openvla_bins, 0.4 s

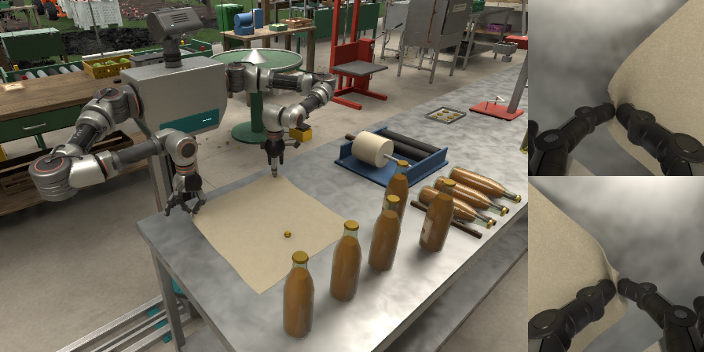R -239 111 1168, 2 86 51, -99 -4 10, 0, tips 0 -9 145, 23 78 145, 0 8 147, -23 78 145. L 43 -16 1370, 2 86 51, -7 51 -85, 0, tips 0 9 145, 23 -82 144, 0 -8 147, -23 -79 145. Base. Camera 742, -2 -86 -51

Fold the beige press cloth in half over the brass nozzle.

127 91 105 132 164 147 0 128 128 128 128 128 128 128 128 128 128 128 128 127 90 105 125 92 109 0 128 128 128 128 130 128 128 128 128 128 128 128 128 128 128
